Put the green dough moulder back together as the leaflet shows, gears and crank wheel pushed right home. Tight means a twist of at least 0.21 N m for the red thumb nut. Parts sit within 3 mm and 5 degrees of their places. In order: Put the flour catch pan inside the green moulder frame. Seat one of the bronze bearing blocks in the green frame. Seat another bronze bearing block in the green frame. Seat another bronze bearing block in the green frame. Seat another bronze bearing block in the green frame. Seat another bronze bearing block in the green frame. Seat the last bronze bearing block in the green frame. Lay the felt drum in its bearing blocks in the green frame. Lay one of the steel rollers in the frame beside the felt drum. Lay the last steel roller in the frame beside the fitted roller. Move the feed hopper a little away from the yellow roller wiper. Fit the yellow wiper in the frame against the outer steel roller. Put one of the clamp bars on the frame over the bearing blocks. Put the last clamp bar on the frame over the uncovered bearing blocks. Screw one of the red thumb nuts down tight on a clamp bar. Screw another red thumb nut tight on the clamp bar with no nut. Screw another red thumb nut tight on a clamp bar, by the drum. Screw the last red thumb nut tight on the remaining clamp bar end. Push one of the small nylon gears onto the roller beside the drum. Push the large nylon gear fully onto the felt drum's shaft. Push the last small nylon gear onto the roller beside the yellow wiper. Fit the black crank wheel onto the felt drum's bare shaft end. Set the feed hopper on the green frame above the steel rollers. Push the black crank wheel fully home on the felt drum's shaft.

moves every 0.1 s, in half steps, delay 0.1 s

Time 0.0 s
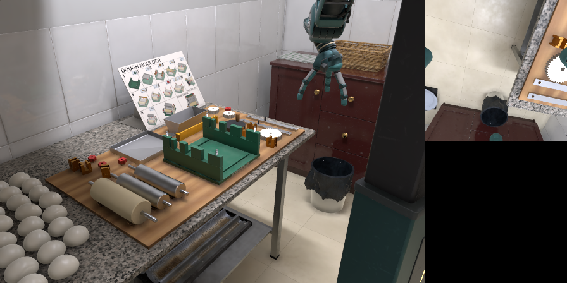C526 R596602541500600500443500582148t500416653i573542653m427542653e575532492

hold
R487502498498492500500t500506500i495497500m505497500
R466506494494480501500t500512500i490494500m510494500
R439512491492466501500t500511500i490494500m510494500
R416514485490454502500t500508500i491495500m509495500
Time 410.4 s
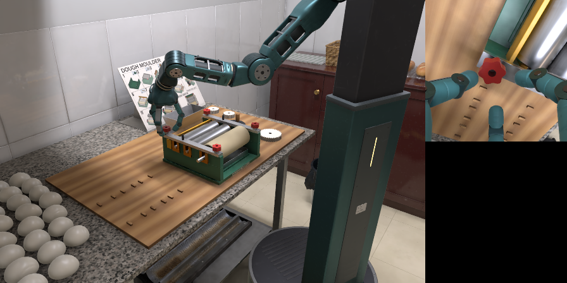C526 R460622521498600500574501433049t500465653i527516653m473516652e537576527

R535504554
R514504563499500496500t500509498
R481498550t500508498
R452498525500498500500t500501500
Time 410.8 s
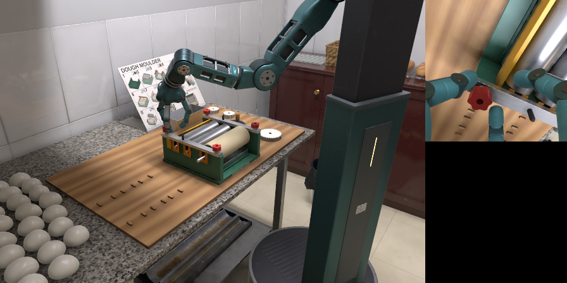C526 R463623531499600499574500433046t500469652i527516653m473516652e540580531

R437500502
R443502480502500500500m507496499
R467502457500498500500m505497499
R504498446m501499500
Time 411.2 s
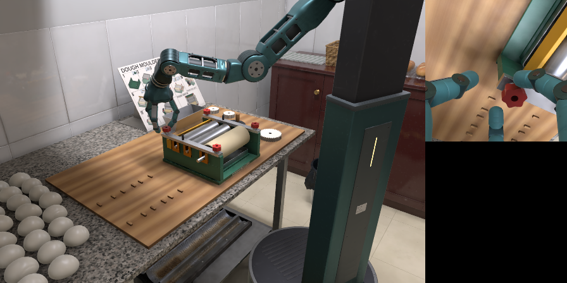C526 R452623529501600500576499435048t500469653i530517653m473516653e530570530

R532496443498498502500
R549500460500498502500i493496498
R553502490i494497498
R546504528500498500500i499499500
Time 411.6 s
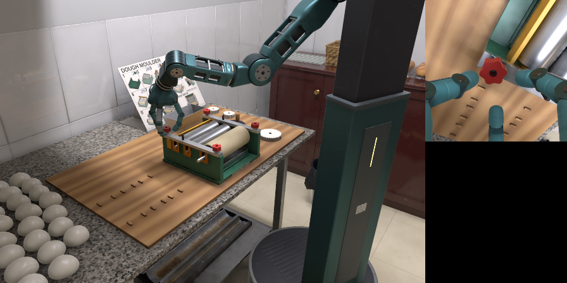C526 R459623521499600500577501436047t500468653i528516652m473516653e534574527

R533504555
R514504564499500496500t500508498
R483498552500498498500t500508498
R454496525t500502500
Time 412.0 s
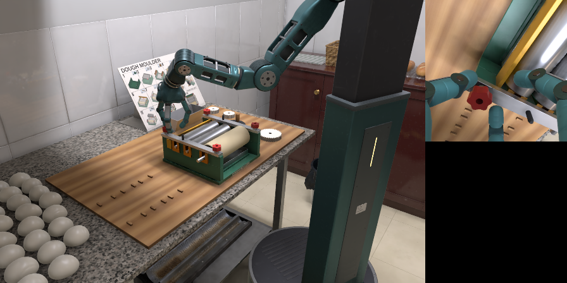C526 R463623531499600499578500437046t500468652i527516653m473516653e541580531

R439500499t500499500
R441502479500500502500m506496498
R466502458m506496498
R502498449500498502500m502499499
